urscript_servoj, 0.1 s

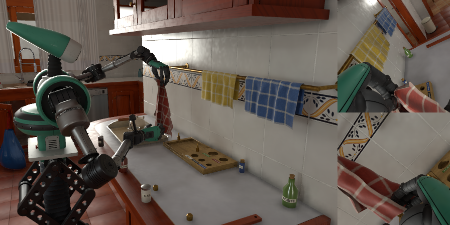R joints 17 43 -51 122 134 33 -8, 475 -13 182, 47 88 -1, 88 -47 0, 29, tips 15 25 124, 21 69 125, 4 69 125, -12 69 122, -28 72 110. L joints 101 36 -74 83 114 -63 -23, 528 10 396, 8 -25 -96, -32 91 -27, 0, tips 12 -53 119, 23 -57 126, 3 -58 126, -13 -50 122, -28 -52 109. Torso joints 333. Base. Camera -86 -1313 591, 43 87 -23, 90 -45 -1
servoj([0.2972, 0.7459, -0.8887, 2.1209, 2.3424, 0.5752, -0.1418]) # right
rq_move(178) # right
set_thumb([0.015, 0.025, 0.124]) # right
set_index([0.021, 0.069, 0.125]) # right
set_middle([0.004, 0.069, 0.125]) # right
set_ring([-0.012, 0.069, 0.122]) # right
set_little([-0.028, 0.072, 0.110]) # right
servoj([1.7672, 0.6290, -1.2914, 1.4536, 1.9953, -1.0959, -0.3938]) # left
rq_move(255) # left
set_thumb([0.012, -0.053, 0.119]) # left
set_index([0.023, -0.057, 0.126]) # left
set_middle([0.003, -0.058, 0.126]) # left
set_ring([-0.013, -0.050, 0.122]) # left
set_little([-0.028, -0.052, 0.109]) # left
set_torso([0.333])
set_base([0.000, 0.000, 0.0000])

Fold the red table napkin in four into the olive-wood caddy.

servoj([0.3082, 0.7334, -0.8959, 2.1105, 2.3486, 0.5776, -0.1506]) # right
set_index([0.021, 0.068, 0.125]) # right
set_middle([0.004, 0.070, 0.125]) # right
set_thumb([0.019, -0.076, 0.105]) # left
set_index([0.019, -0.033, 0.115]) # left
set_middle([0.005, -0.045, 0.120]) # left
set_base([0.000, 0.000, -0.0001])
